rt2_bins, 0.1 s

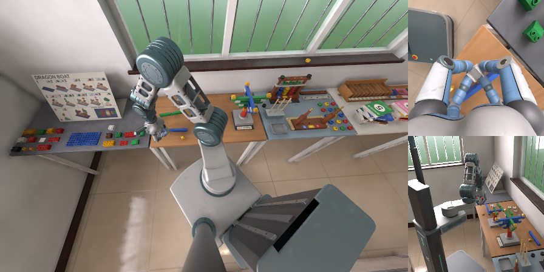R 481 97 805, 1 0 -100, 80 -60 0, 24, tips 0 -21 156, 21 0 156, 0 22 156, -22 0 156. Base. Head -36 61. Camera -7 124 1529, 39 -29 -88, -59 -80 0

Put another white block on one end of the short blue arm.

0 122 115 139 128 128 129 240 128 128 128 128 128 128 128 128 128 128 128 128 128 128 128 128 128
